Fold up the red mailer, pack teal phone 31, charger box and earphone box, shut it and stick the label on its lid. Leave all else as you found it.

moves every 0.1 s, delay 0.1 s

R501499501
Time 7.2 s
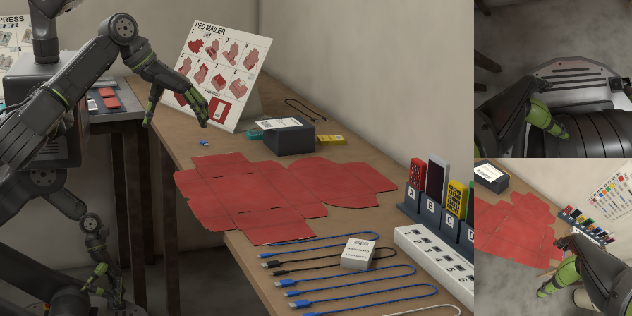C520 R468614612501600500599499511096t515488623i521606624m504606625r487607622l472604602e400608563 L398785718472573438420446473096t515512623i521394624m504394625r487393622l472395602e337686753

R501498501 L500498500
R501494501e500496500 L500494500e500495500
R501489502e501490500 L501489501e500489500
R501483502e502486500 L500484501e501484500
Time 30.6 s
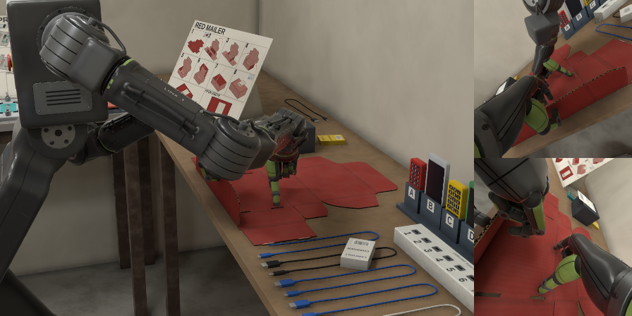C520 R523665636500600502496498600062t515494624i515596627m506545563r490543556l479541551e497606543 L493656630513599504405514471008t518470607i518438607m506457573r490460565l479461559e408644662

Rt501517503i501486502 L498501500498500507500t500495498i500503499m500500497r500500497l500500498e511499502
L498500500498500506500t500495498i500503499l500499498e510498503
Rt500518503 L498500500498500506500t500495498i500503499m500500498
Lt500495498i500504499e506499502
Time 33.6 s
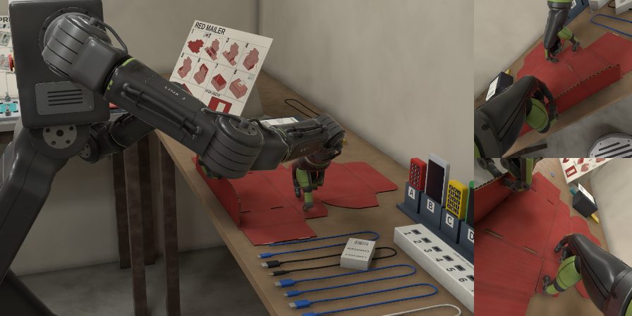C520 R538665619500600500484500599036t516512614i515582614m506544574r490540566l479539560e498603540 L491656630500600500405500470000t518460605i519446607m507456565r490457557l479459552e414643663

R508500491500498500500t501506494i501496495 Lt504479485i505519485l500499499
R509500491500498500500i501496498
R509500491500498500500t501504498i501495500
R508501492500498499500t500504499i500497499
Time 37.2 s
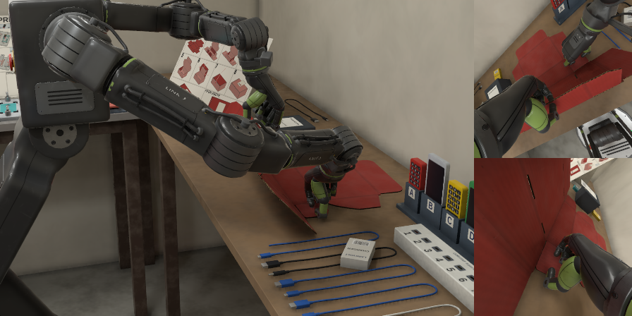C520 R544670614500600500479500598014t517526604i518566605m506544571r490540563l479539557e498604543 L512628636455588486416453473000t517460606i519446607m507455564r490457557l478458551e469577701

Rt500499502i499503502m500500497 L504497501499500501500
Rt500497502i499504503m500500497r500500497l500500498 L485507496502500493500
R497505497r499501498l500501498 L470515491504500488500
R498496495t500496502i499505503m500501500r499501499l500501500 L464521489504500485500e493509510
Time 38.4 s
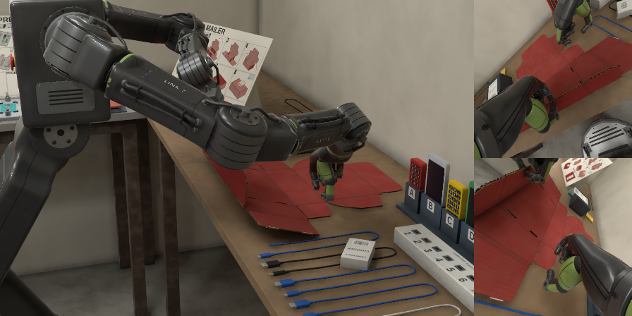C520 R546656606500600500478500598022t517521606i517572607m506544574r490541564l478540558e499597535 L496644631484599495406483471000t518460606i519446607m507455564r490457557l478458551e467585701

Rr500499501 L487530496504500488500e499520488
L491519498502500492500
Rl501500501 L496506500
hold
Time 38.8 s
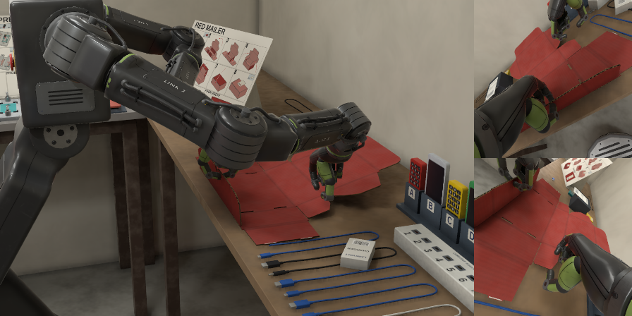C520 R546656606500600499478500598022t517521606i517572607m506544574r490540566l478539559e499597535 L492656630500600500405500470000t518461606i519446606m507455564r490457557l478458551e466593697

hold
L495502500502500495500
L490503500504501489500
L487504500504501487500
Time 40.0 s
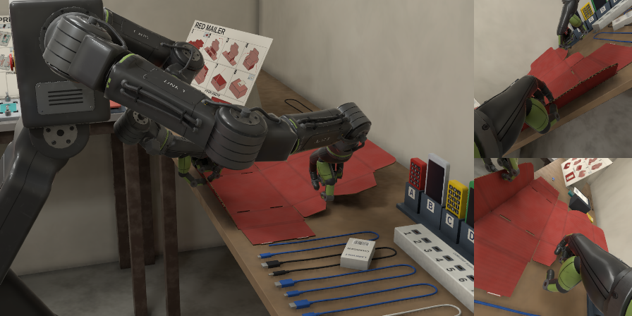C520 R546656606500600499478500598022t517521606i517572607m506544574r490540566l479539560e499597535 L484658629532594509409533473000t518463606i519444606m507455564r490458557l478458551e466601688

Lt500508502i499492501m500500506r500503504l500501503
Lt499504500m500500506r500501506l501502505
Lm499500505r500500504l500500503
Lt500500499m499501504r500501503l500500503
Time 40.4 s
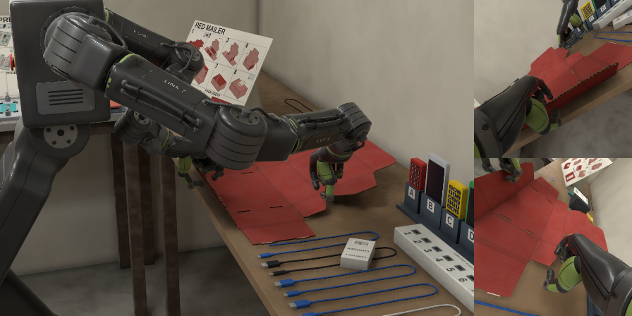C520 R546656606500600499478500598022t517521606i517572607m506544574r490540566l479539560e499597535 L484658629531595509409533473010t518471607i518436607m507455570r490460562l478460556e466601688

L499497501t500502500i499498501m500501503r500500502l500500502
L495488500500500501500i499498500r500500502
L492478499500500502500t499504500i499496500m500500501
L494474499499500505500t500503500r500500502l501500501
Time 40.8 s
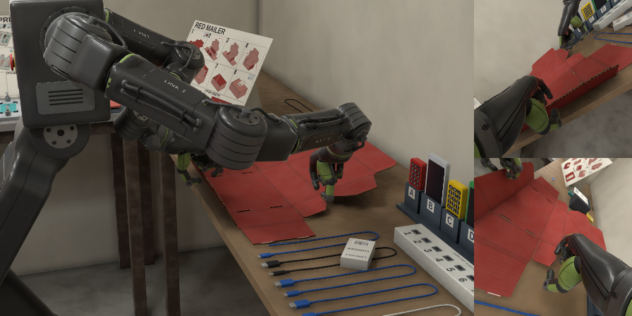C520 R546656606500600499478500598022t517521606i517572607m506544574r490540566l479539560e499597535 L483654629530595509409532473012t517473607i517434608m506457574r490460565l478460558e466601688

L497475501498500506500t499505500i499495500r500500501
L500483508498500505500t498513505i498485507l500501501
R500499501500502500500t499497500i499503500 L502492515t499517513i498477517l500501501
R504498505499508500500 L504497520500500501500t499523517i499474516
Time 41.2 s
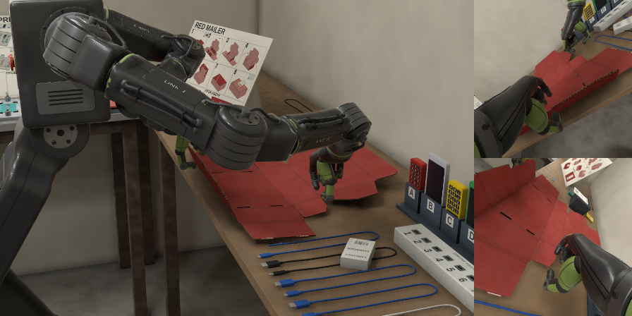C520 R546656606500600500479500598022t517521606i517572607m506544574r490540566l479539560e499597535 L483646630523597507407524472028t516483610i515422613m506456574r490460566l479461559e466597692

R508496509499514501500 L505497524500500501500t500521512e494485526
R510495511499517501500 L506497527499500502500i501493500
R511496511498518501500 L506497529499500503500t499506500i500499500
R511496511498518500500 L506497531
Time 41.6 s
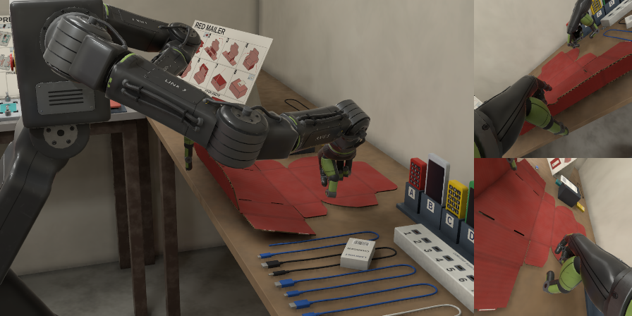C520 R550655609498600498496502600026t516519606i516575607m506544574r490540566l479539560e500597536 L485645639521597506407522472062t516506625i515401626m506456574r490460566l479461560e463592703

R511495511498518500500 L506497531499500502500
R510495510498518500500 L505498530499500503500e480482531
R510496510498518500500 L504498530e479482530
R511496510499518501500 L502500531499500502500e477482527
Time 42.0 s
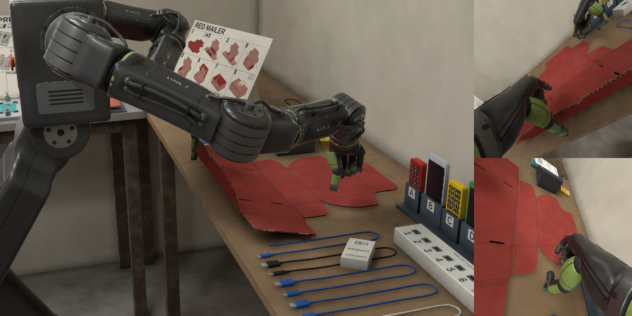C520 R555654614496600496523505597026t516518606i516575607m506544574r490540566l479539560e501595538 L488645652517598505406518472064t515507625i515399625m506456574r490460566l479461560e455585717

R511496510499518501500 L501501531499500503500e474485526
R511496510498518500500 L500501531499500503500e472486525
R511496510498519500500 L499502531499500503500
R511496510498518501500 L498504530499500503500
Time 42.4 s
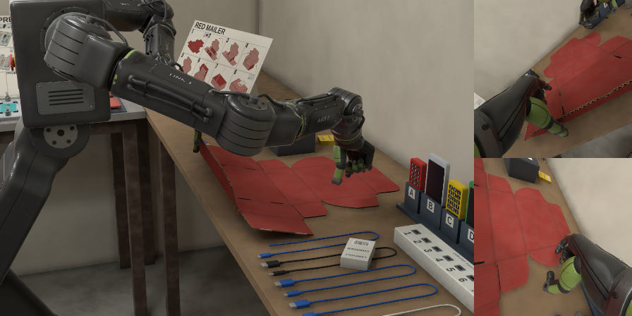C520 R560652618494600495548507587026t516518606i516575607m506544574r490540566l479539560e503594542 L488645665514599504405514472064t515507624i515399625m506456574r490460566l479461560e444579728

R511496509498518501500 L497506529500500503500
R511496510498518500500e505493517 L496508528500500503500
R511496509498518500500 L496509527499500503500
R511496509498518500500 L497511525499500503500
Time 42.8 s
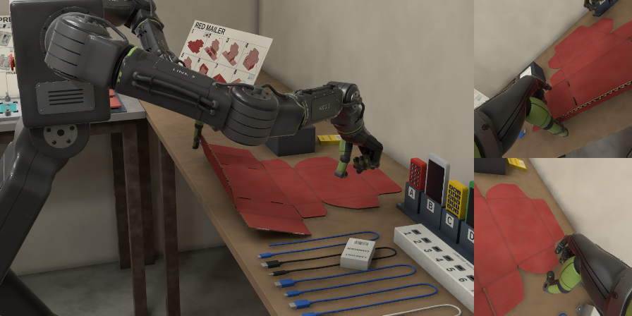C520 R565651622491599494570510571026t516518606i516575607m506544574r490540566l479539560e505592548 L487648678509600503404509472064t515507624i515399625m506456574r490460566l479461560e432575736

R511496509499518501500 L497512522499500503500
R511496509499518501500 L498514520499500503500
R511495509498518500500 L500515518e492500502
R511496509498518500500 L501517517500500502500e495500502
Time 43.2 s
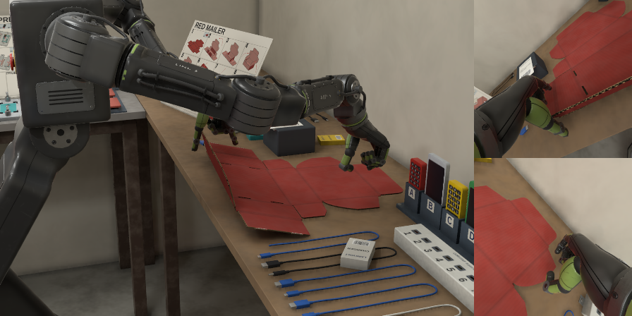C520 R571650627488599495588513547026t516518606i516575607m506544574r490540566l479539560e506590557 L486655689504600501404504472064t515507624i515399625m506456574r490460566l479461560e423574740

R510496509498517501500 L502518516500500502500e497502501
R506497505499511500500 L503520514499500502500e500505499
L504520512499500502500e503506498
L503518506e506507497
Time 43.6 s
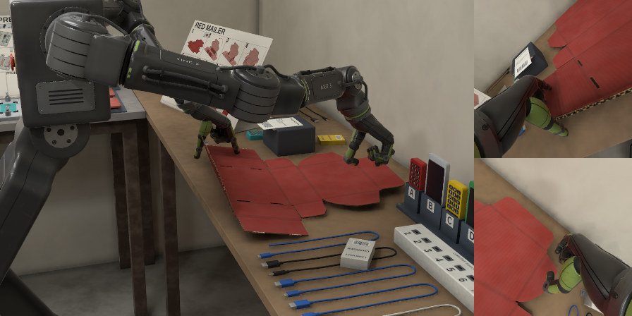C520 R574649630486599496595514528026t516518606i516575607m506544574r490540566l479539560e507588568 L488663696501600500404501472065t515507624i515399625m506456574r490460566l479461560e421575740

L501513500
L498511499i501500500
Lt501500500
Li503500500
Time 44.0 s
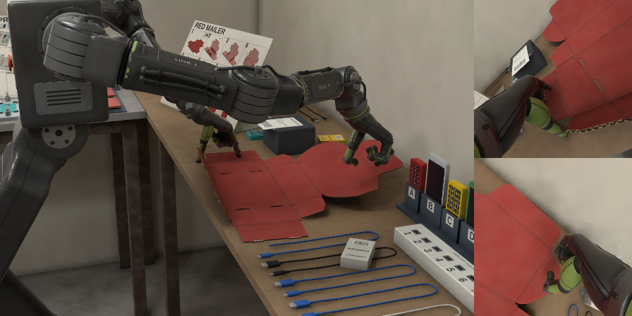C520 R574648630487599496595514528026t516518606i516575607m506544574r490540566l479539560e507588567 L489666697503600500404502472065t514508624i513399625m506456574r490460566l479461560e422577740

hold
Lt502499500
Li503500501
R501500499 L497510500t503498501i504500501
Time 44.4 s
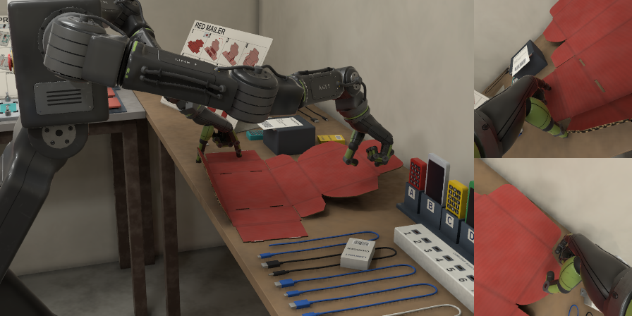C520 R574649630486599496595514528026t516518606i516575607m506544574r490540566l479539560e507588568 L489666697503600500404503472066t514509624i514399625m506456574r490460566l479461560e422577740

R502500499 Lt503497501
hold
Lt502497501
Lt502496501i504499500
hold
L497505499
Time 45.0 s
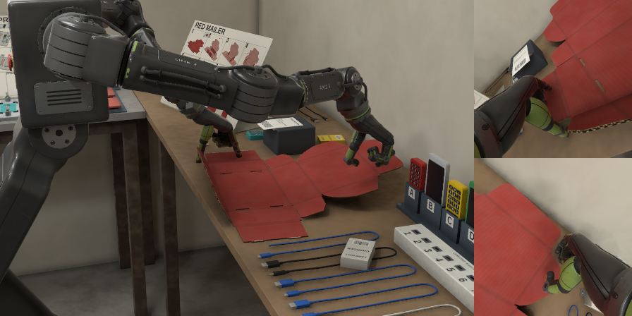C520 R574649630486599496595514528026t516518606i516575607m506544574r490540566l479539560e507588568 L489666697503600500404503472066t515509624i515399625m506456574r490460566l479461560e422577740

L497495499t502495501
L503490501500501503500
L513491505500504501500t500499501i501499500
R498498498500500500500 L519495509500506500500t499502500i498498499
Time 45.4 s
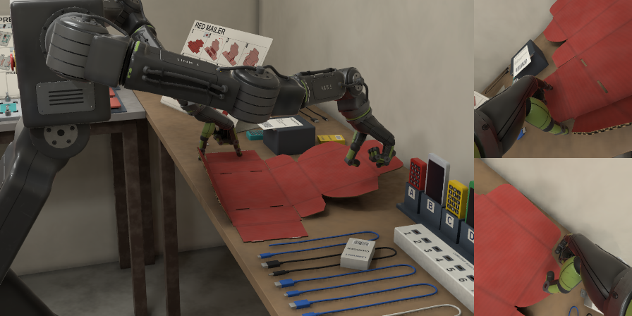C520 R575649630486599496595514528026t516518606i516575607m506544574r490540566l479539560e507588568 L490664698500600500404500473061t517505625i518401626m506456574r490460566l479461560e422576740

L521498510500507500500i497498499
R500504497500501500500 L516501508500505500500t499502500e511494497
R503513494500504500500 L507506503i499500500
R504520492500506501500 L501511500500501500500
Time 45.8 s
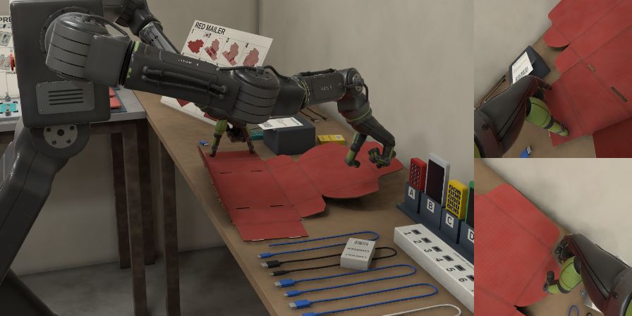C520 R575650630486599496595514528026t516518606i516575607m506544574r490540566l479539560e507588568 L497664702500600500402500480064t516507625i516399625m506456574r490460566l479461560e425573739

R504522491500507501500 L499513499
R500517493500505500500 L497514499
R493511495 Lt500497501
R489505497500501500500 L496514500t501496501
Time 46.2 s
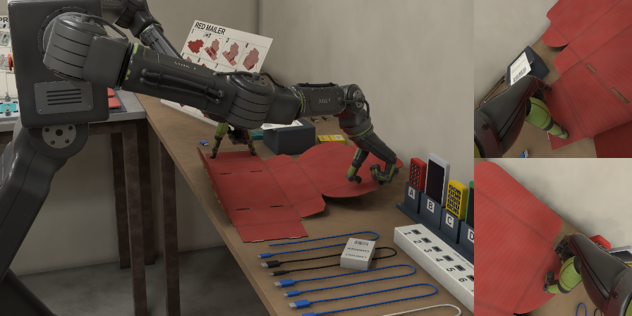C520 R576658626485599497597516519026t516518606i516575607m506544574r490540566l479539560e505592571 L498665702501600500402501481067t514511623i514400625m506456574r490460566l479461560e426574739

R487504497 Lt501495501
R486491498500500501500 Lt502490503i502508502m500500499r500500499l500500499
R485470498499500503500i500499500e506486480 Lt502477504i502519503m500500497r500500497l501500497
R482455498499500504500m500499500e508478479 Li502519503
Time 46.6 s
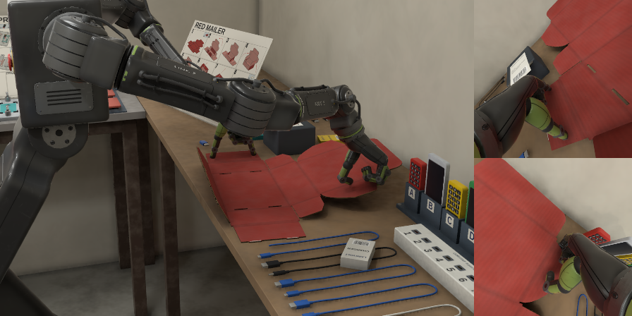C520 R570657625484599497597516518027t516518606i516577608m506544575r490540566l479539560e505593564 L499665702502600500402502482067t513511623i513401626m506456573r490460565l478461559e426574739

R476452498499499505500i500497499 Lt502481504i502514503m500500497r500500497l501499497
R471454496499499506500 Lt503485503i502511502m500500497r500500497l501499497
R467459495499499506500i501496499 Lt503487503i502509502m500500497
R463463494499500505500i501495499 Lt503485504i502510502m500500497r500500497l500500498
